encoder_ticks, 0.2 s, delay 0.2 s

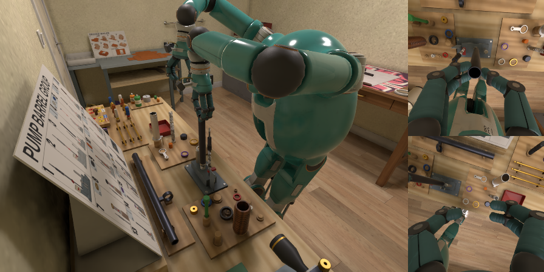R joints 127 66 -98 113 -70 67 -56, 445 -109 334, 21 16 -97, 58 -82 -1, 44, tips 0 -31 129, 12 30 131, -12 30 131. L joints 102 53 -71 110 -77 92 5, 402 89 278, 0 1 -100, 26 -96 -1, 15, tips 0 16 145, 12 -16 146, -12 -15 146. Torso joints 476. Base. Camera 542 733 617, -19 -82 -54, -97 23 -1
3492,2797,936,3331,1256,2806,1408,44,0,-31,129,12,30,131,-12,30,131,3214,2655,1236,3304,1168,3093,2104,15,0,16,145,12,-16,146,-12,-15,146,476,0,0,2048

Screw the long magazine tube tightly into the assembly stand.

3492,2797,936,3331,1255,2805,1408,45,0,-32,130,12,30,131,-12,30,131,3211,2659,1236,3307,1166,3092,2102,1,0,-3,136,12,-1,140,-12,-1,140,476,0,0,2048
